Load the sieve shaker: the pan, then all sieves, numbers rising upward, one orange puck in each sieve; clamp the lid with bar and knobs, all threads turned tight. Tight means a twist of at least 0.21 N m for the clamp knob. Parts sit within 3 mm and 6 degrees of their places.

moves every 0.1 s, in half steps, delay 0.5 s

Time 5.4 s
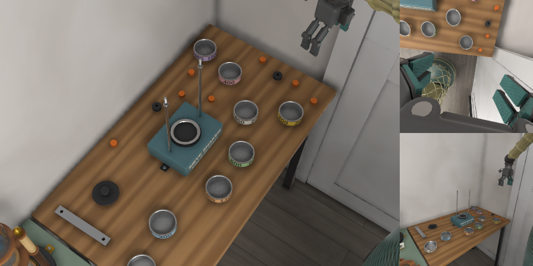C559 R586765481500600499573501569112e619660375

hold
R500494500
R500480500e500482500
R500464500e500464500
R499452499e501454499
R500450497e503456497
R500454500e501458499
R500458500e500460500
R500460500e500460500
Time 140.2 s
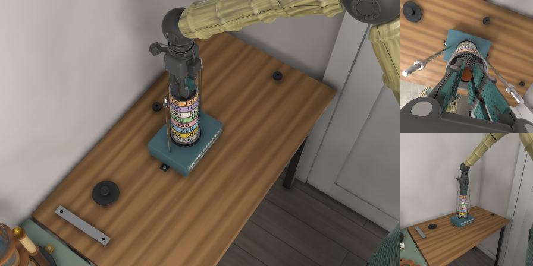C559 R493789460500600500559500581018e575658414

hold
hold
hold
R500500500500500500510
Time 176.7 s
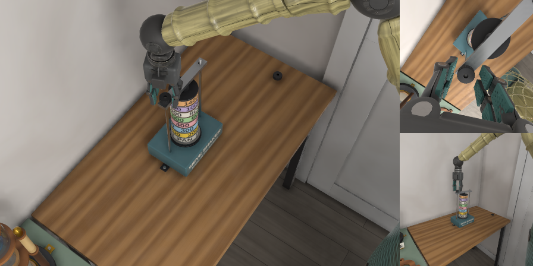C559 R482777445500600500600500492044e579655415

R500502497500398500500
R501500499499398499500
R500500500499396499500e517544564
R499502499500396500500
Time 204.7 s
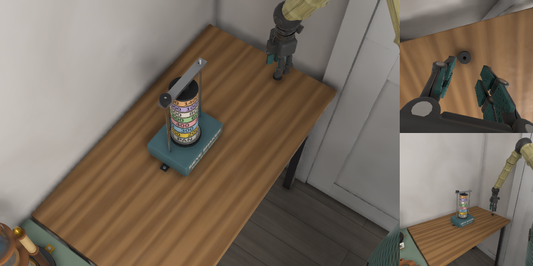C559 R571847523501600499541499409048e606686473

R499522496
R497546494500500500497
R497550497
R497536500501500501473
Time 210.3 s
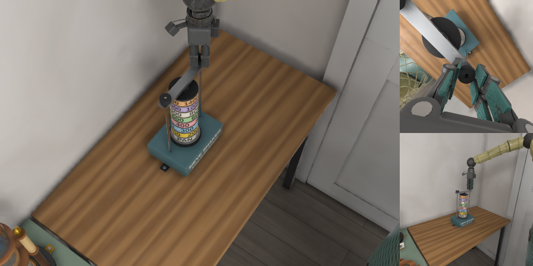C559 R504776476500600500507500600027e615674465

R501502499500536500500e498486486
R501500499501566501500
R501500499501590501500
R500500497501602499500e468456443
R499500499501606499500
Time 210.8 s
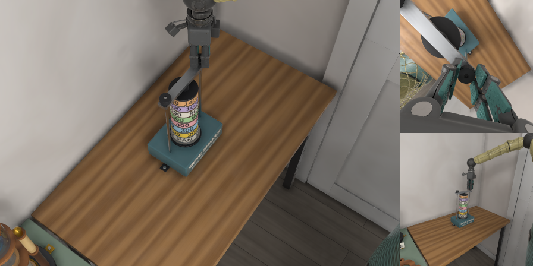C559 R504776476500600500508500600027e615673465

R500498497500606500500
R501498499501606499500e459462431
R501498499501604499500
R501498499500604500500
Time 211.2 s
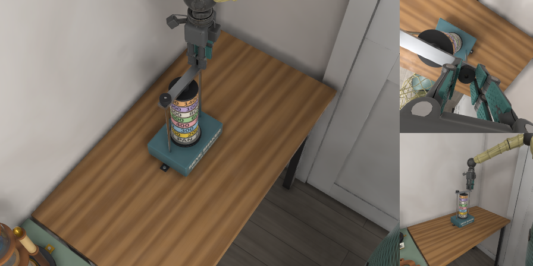C559 R504777476500600500558500582027e610666456

R500498497501604499500e450474424
R500498497503604500500
R500496497503604500500
R499496499501604499500e444488423
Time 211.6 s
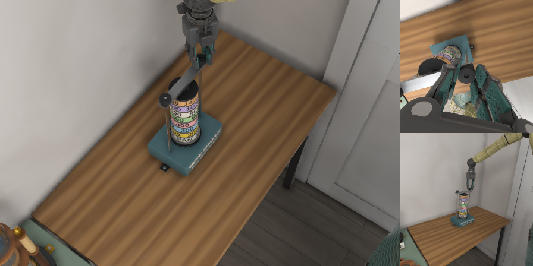C559 R504777476500600499599500517027e602658441

R499496499501604499500
R499496499503604500500
R499496499503604500500e444502423
R499496499501604499500
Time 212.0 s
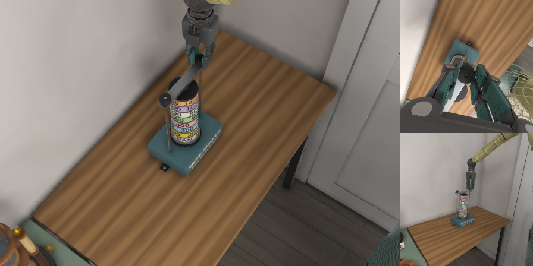C559 R504777476500600499582500443027e591653425

R499494499501602501500
R499494499503596500500
R499494499501560499500
hold
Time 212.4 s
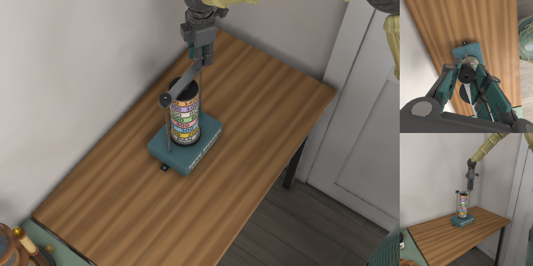C559 R504777476500600500517500402027e580653410

R499494499501502501500
hold
hold
R500498497500500500500
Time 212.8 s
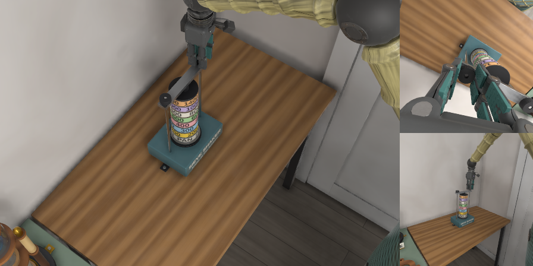C559 R504777476500600499453500412027e570655398

hold
hold
hold
R500498497500500500500
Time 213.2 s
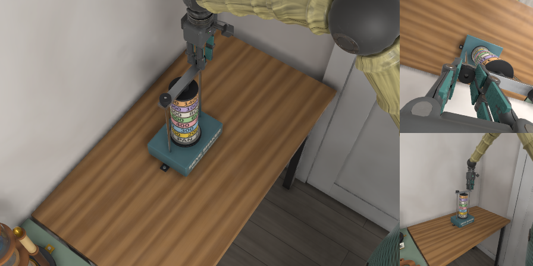C559 R504777476500600500445500416027e569656396

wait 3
R500498497500496500517
R499496499500482500500e497500494
R500496500503464500500e497500494
R501498499501436499500
R503500500500412500500
R503500503500402500500
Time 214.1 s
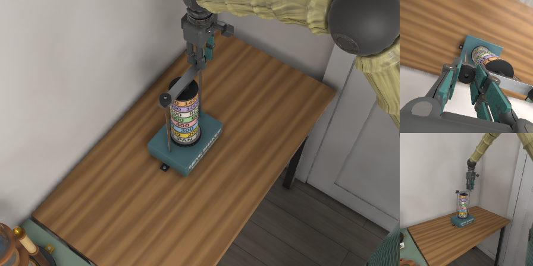C559 R504777476500600499445500417027e569656396

R501500501499400499500
R497500497499400499500
R499500499500402500500e557496572
R503498500500402500500
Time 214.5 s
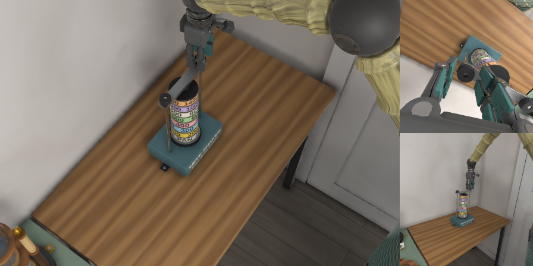C559 R504777476500600500478500403044e573654401

R503500500500400500500
R499500499499400499500e553510574
R499500499499400499500
R500500500500400500500
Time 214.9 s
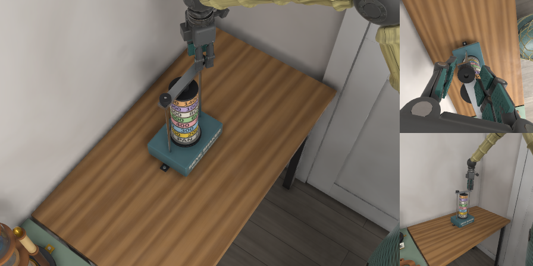C559 R504777476500600500550500414044e584652415

R501502499500402500500e549524572
R500500497499402499500
R499500499499400499500
R500500500500400500500
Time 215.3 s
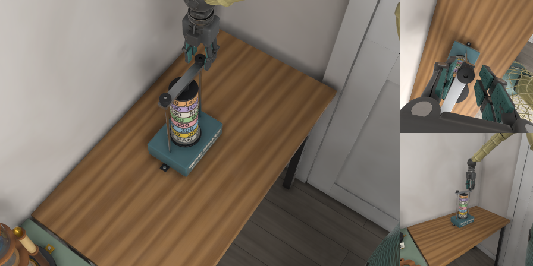C559 R504777476500600500596500472044e595654431

R501500499500400500500e539538568
R500500497499400499500
R499500499499402499500
R499502499500402500500e530546557
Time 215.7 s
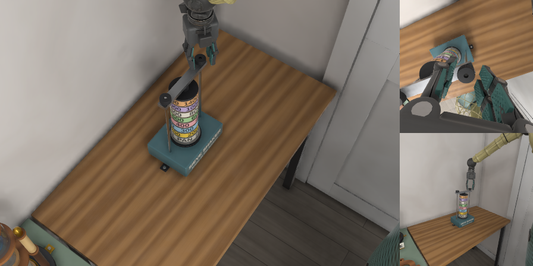C559 R504777476500600500589500545044e605660446

R500500497500408500500
R501500499500442500500
R500500500500478500500
hold
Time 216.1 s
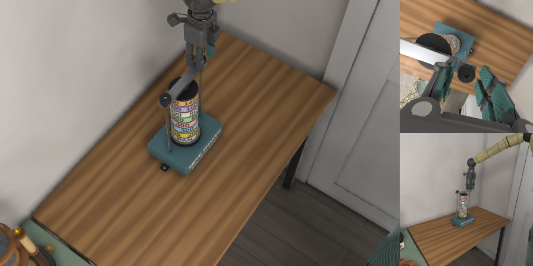C559 R504777476500600500534500594044e612668459

hold
R501498499500518500474
R500498500500538500500
R497498497500564500500e485474470
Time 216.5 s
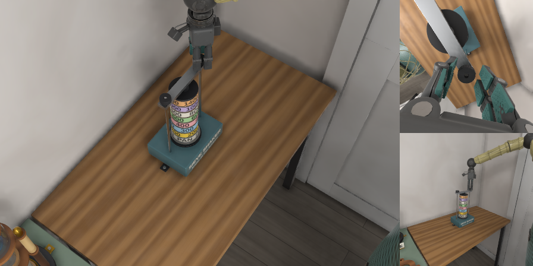C559 R505777477500600500483500599044e616674466

R499498499500588500500
R501498499500600500500
R501498499501604501500e469458441
R500496500501604501500
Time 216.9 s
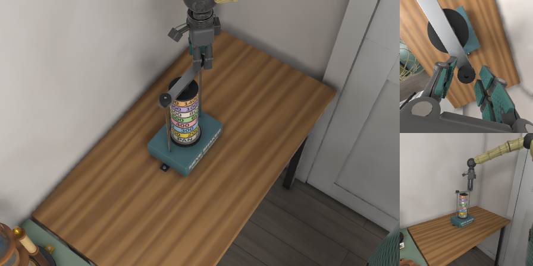C559 R505777477500600500490500599034e615672464

R500496500500604500500
R500496500500602500500e458464430
R500496500503602500500
R500496500503602500500e454472428
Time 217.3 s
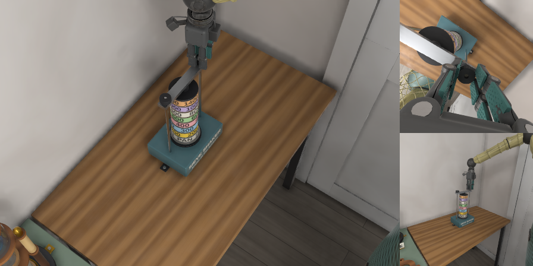C559 R504777476500600500552500585028e609664453

R500496500501604501500
R500494500500604500500
R500494500501602499500
R501494499503602500500e447490424
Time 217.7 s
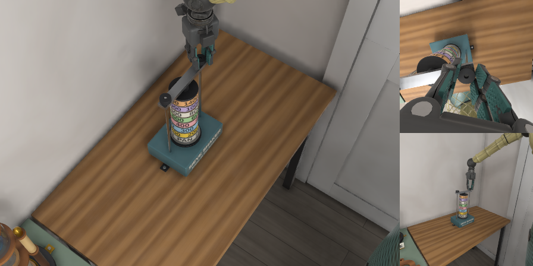C559 R504777476500600499597500525028e600657438

R501494499503602500500
R501494499501602499500
R500494500501602499500e443506425
R501492499501602499500
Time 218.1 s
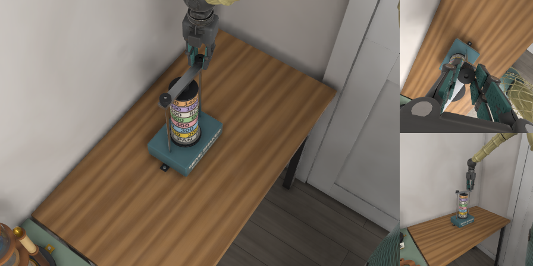C559 R504777476500600499586500449028e589653423

R501492499501602499500
R501492499501602499500e443520430
R500492497501596499500e448522439
R500492497501560499500
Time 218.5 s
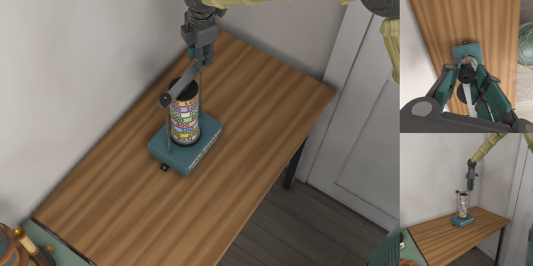C559 R504778476500600499527499404028e578653408

hold
hold
hold
R501498499500500500500
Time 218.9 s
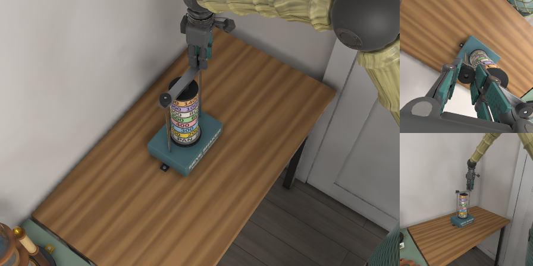C559 R504778476500600499452499412028e566657394

hold
hold
hold
R500494497500484500516e496502493
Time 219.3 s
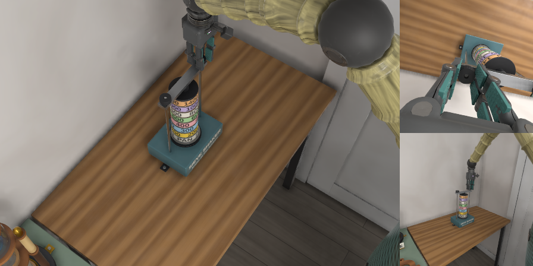C559 R504778477500600500438499422028e564658392

R499492499501464499500e497502491
R499492499501436499500e518490516
R499492499500412500500
R501492499500402500500
R501498499500400500500
R500502500500400500500
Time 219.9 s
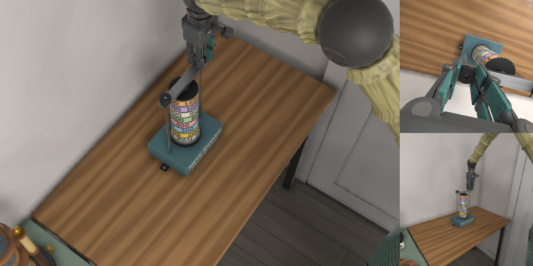C559 R504778477500600500444500417028e564658391

R500502500500402500500e557488572
R500500500499402499500
R500498500499400499500
R500500500500400500500
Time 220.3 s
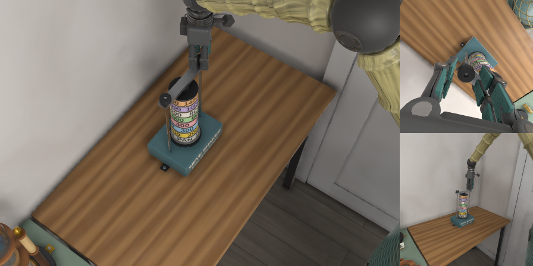C559 R505777476500600500505500400044e574654402

R501502499500402500500e556508574
R501500499500402500500
R500500500499402499500
R499500499499402499500
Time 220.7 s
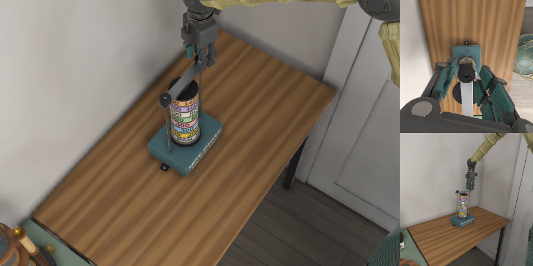C559 R504777476500600500572500431044e585652417

R499500499500400500500e549526575
R501500499500400500500
R503500500499402499500
R499500499499402499500e539538568
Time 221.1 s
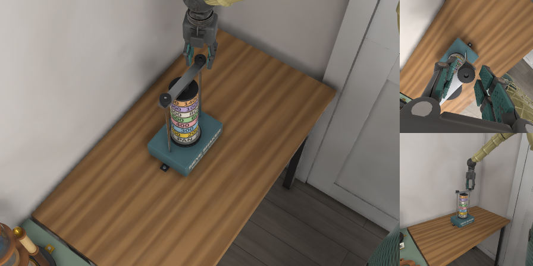C559 R504777476500600500600500499044e596655432

R497500497500400500500
R500500497500400500500
R501500499499408499500e530540555
R499500499499444499500
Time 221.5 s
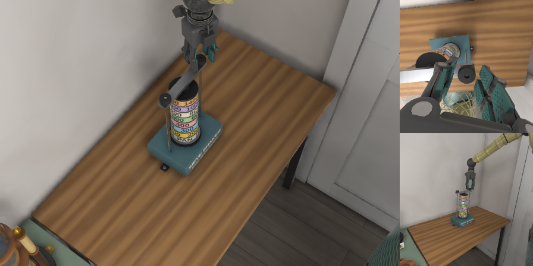C559 R505777476500600500574500567044e605661447

R499500499500480500500
hold
hold
hold
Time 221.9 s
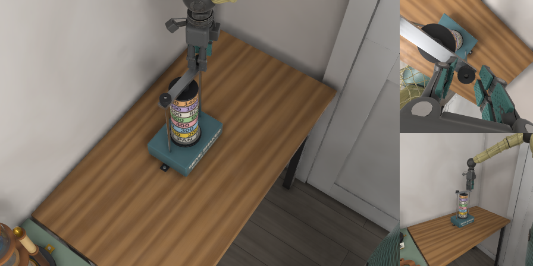C559 R504777476500600500509500600044e613669460

hold
R501502501
R501502501
hold
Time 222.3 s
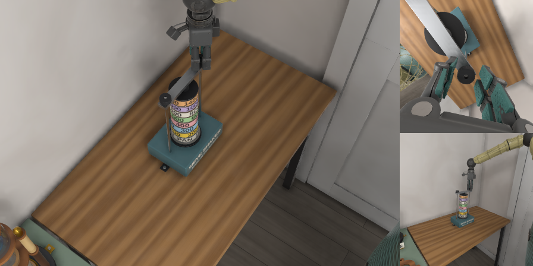C559 R504777476500600500492500600044e613671462

hold
R499498499500516500474
R500498497500536500500
R500498497500564500500
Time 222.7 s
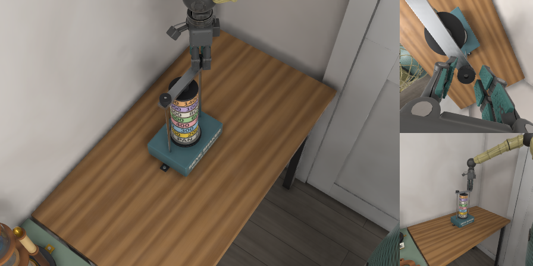C559 R504777476500600500492500600044e613671462

R500498500500588500500e474466453
R500498500501598501500
R500498500501602501500
R500498500500602500500e461466435
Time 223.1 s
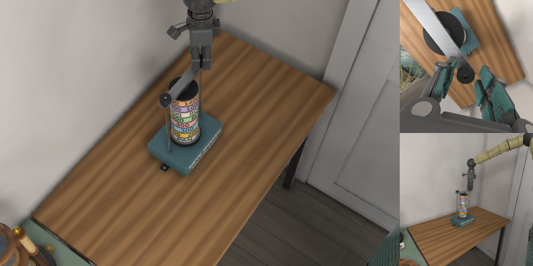C559 R504777477500600500501500600036e612669460

R500498500501602499500
R501496501501602499500e457472431
R501496501503600500500
R501496501503600500500
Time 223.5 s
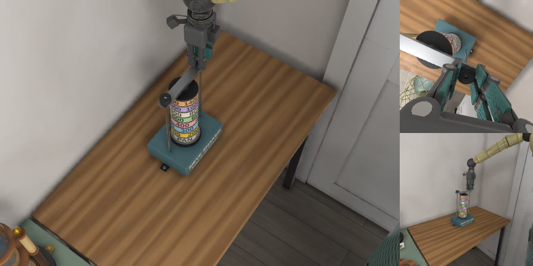C559 R504777476500600500561501580027e605661447

R500496500501602499500
R500496500501602499500e448488425
R500496500503600500500
R501494501503600500500
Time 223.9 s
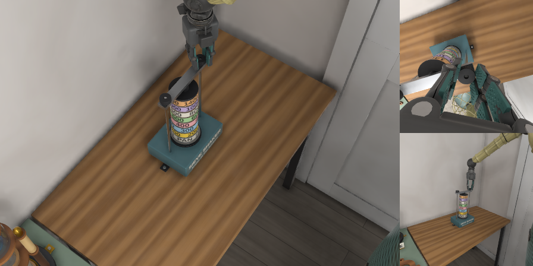C559 R504778476500600499597500524027e599656437

R500494500501602499500
R500494500503602500500e444506429
R500494500503600500500
R500494500501600501500
